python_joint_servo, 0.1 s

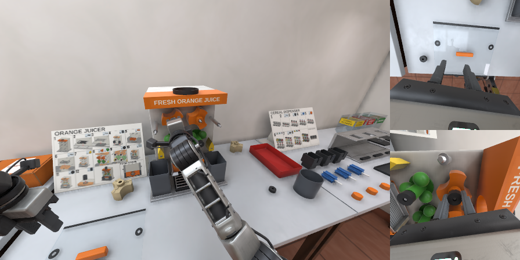R joints 36 -11 -32 97 -29 -52 108, 610 26 346, 99 17 0, -3 21 98, 29. L joints 102 85 -100 127 86 -84 -138, 354 340 193, 15 0 -99, 0 -100 0, 42. Torso joints 396. Base. Camera 132 -9 542, 90 -8 -42, -9 -100 0
right.servo_j([0.634, -0.187, -0.564, 1.701, -0.498, -0.906, 1.888])
right.gripper.move(0.029)
left.servo_j([1.777, 1.489, -1.746, 2.215, 1.506, -1.471, -2.412])
left.gripper.move(0.042)
torso.move(0.396)
base.move(0.000, 0.000, 0.000)

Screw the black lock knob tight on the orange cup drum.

right.servo_j([0.627, -0.217, -0.550, 1.694, -0.513, -0.896, 2.353])
right.gripper.move(0.000)
left.servo_j([1.776, 1.491, -1.746, 2.215, 1.505, -1.470, -2.413])
